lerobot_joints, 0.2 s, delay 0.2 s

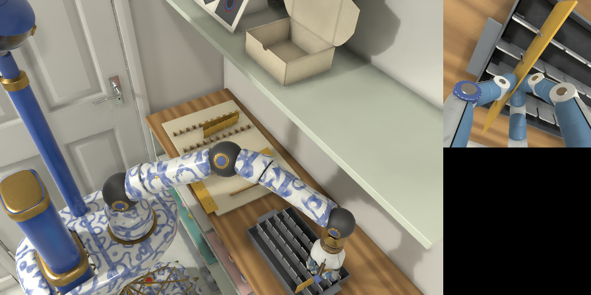R joints 32 61 -46 58 40 75 -155, 422 -486 85, -2 -1 -100, 11 99 -1, 0, tips 0 -8 147, 5 4 146, -6 4 146. Torso joints 539. Base. Camera -97 -723 1126, 41 57 -72, 80 -60 -1
{"j1.pos": 32.4, "j2.pos": 61.0, "j3.pos": -46.5, "j4.pos": 57.9, "j5.pos": 39.7, "j6.pos": 75.3, "j7.pos": -155.1, "grip.pos": 0, "thumb_x.pos": 0.0, "thumb_y.pos": -8.1, "thumb_z.pos": 146.5, "index_x.pos": 4.9, "index_y.pos": 4.3, "index_z.pos": 146.2, "middle_x.pos": -6.0, "middle_y.pos": 4.4, "middle_z.pos": 145.9, "t1.pos": 539.4, "forward.pos": 0.0, "left.pos": 0.0, "turn_left.pos": 0.0}

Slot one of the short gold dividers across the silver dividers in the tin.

{"j1.pos": 32.4, "j2.pos": 62.1, "j3.pos": -45.5, "j4.pos": 59.5, "j5.pos": 40.0, "j6.pos": 72.6, "j7.pos": -155.6, "grip.pos": 8, "thumb_x.pos": 0.0, "thumb_y.pos": 8.2, "thumb_z.pos": 137.1, "index_x.pos": -14.4, "index_y.pos": -8.2, "index_z.pos": 131.8, "middle_x.pos": 12.9, "middle_y.pos": -7.1, "middle_z.pos": 131.9, "t1.pos": 539.4, "forward.pos": 0.0, "left.pos": 0.1, "turn_left.pos": 0.0}
